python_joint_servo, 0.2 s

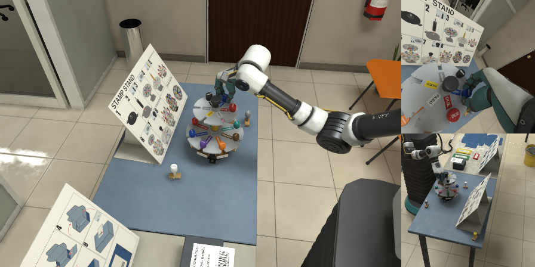R joints 25 26 95 7 -86 29, 531 -434 225, 1 -1 -100, 85 -52 1, 16, tips 15 31 124, 24 62 125, 6 62 125, -10 43 56, -22 42 51. Torso joints 445. Base. Camera 291 373 888, 27 -65 -71, -93 -37 -1
arm.servo_j([0.429, 0.453, 1.654, 0.118, -1.509, 0.508])
arm.gripper.move(0.016)
arm.move_thumb(0.015, 0.031, 0.124)
arm.move_index(0.024, 0.062, 0.125)
arm.move_middle(0.006, 0.062, 0.125)
arm.move_ring(-0.010, 0.043, 0.056)
arm.move_little(-0.022, 0.042, 0.051)
torso.move(0.445)
base.move(0.000, 0.000, 0.000)

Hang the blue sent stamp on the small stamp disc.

arm.servo_j([0.427, 0.455, 1.650, 0.120, -1.505, 0.508])
arm.gripper.move(0.020)
arm.move_thumb(0.015, 0.028, 0.124)
arm.move_index(0.023, 0.065, 0.125)
arm.move_middle(0.007, 0.065, 0.125)
arm.move_little(-0.021, 0.042, 0.051)
